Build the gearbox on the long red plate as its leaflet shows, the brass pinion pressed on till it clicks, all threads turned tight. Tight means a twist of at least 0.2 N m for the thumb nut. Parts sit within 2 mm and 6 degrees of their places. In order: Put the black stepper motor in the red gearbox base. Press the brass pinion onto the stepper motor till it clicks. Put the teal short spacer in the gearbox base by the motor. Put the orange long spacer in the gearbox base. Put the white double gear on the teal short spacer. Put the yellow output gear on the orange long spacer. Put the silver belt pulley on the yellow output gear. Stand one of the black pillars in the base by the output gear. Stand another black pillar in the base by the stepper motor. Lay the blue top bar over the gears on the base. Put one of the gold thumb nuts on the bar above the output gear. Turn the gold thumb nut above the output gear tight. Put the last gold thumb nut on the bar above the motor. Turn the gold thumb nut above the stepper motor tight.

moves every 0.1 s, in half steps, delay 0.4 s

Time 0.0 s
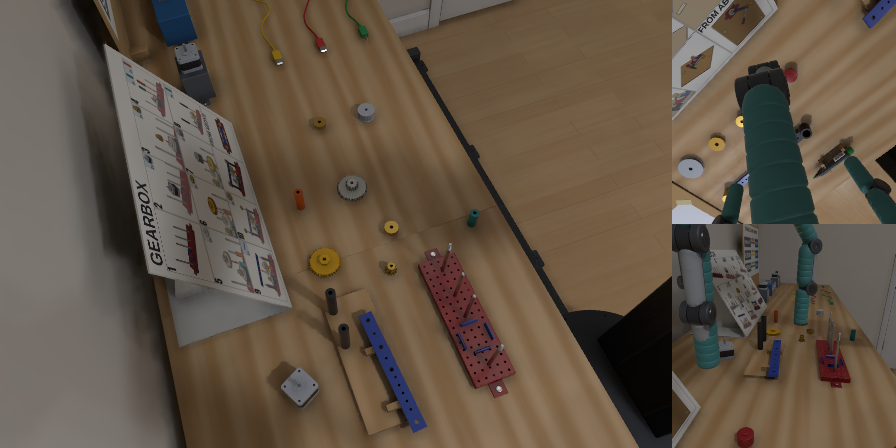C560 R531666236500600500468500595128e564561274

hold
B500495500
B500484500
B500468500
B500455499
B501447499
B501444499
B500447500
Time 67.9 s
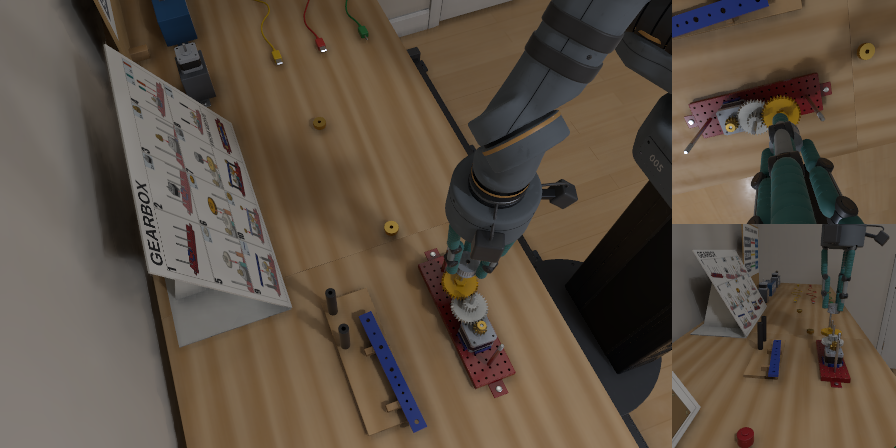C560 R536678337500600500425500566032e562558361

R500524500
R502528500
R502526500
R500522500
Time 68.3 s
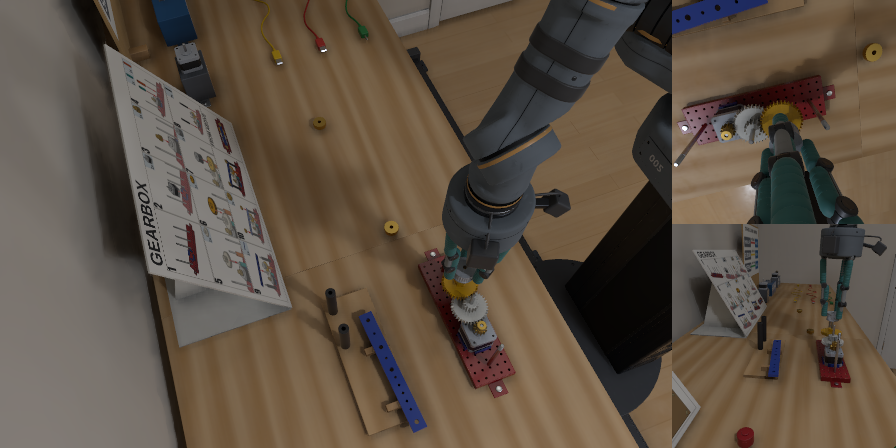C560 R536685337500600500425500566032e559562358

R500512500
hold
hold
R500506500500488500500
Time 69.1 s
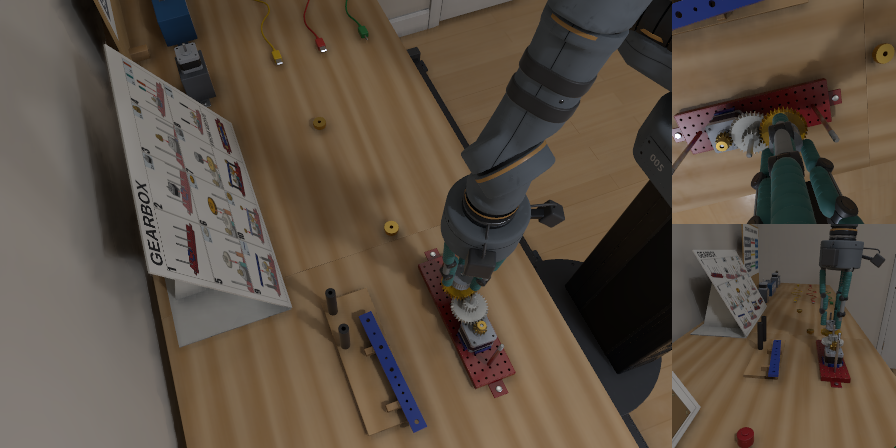C560 R536690337500600500424500565032e557565356

R500498500
hold
hold
R500504500
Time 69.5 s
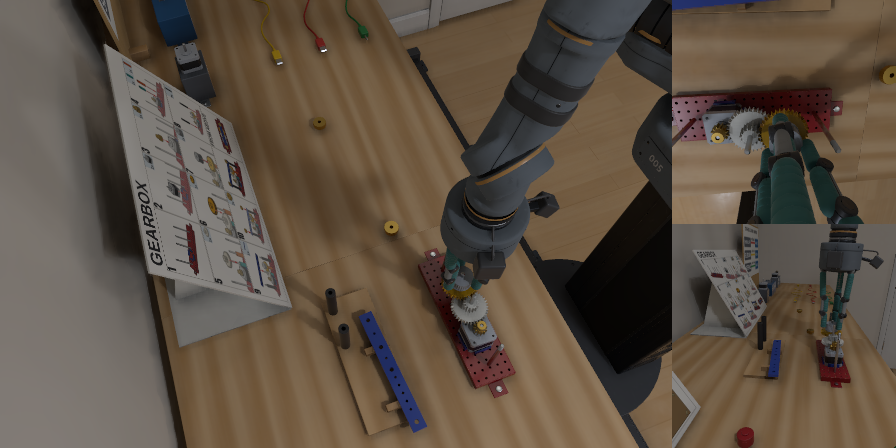C560 R536691337500600500413500549032e556565355

R500506500
R500504500
R500502500
hold
hold
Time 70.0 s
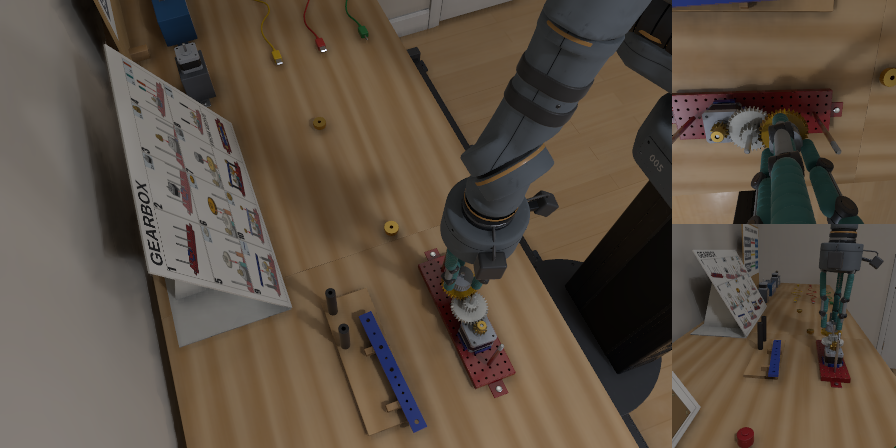C560 R536692337500600500413500549032e556566355

R500502500500500500510
R500502500500500500509
hold
hold
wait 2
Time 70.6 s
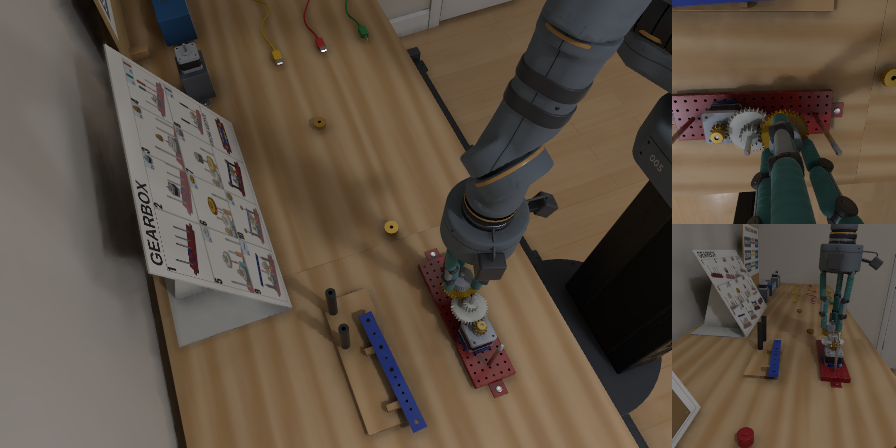C560 R536692337500600500413500549032e556566355

R500488500
R500476500
R500464500
R494458500
R464460496500504500500
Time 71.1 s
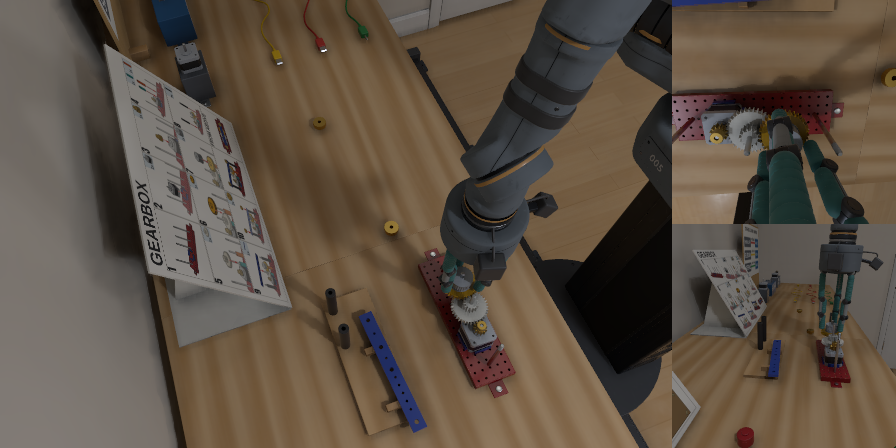C560 R536692337500600500413500549041e556566355

R430470492500508498496
R406488490502510498500
R396504490502512500495e442538491
R394508490500512502500
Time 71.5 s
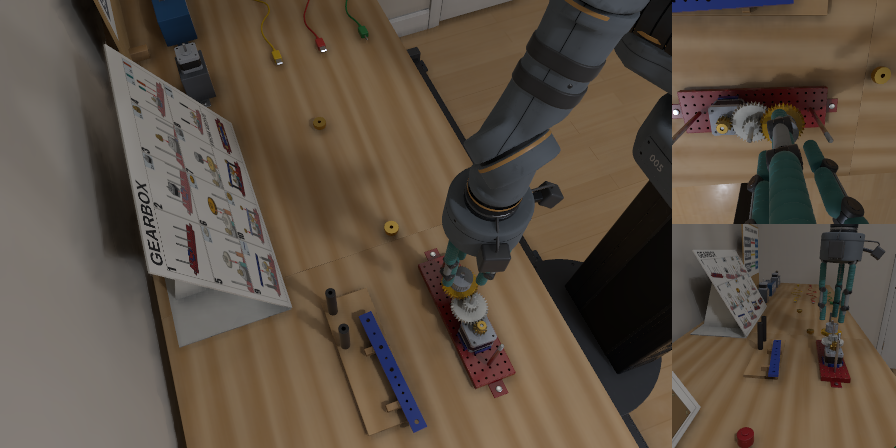C560 R535685337499600500413500549041e559561358

R396508492500512502500
R394508490500512502500
R397510488500512502497
R412508491500512502500
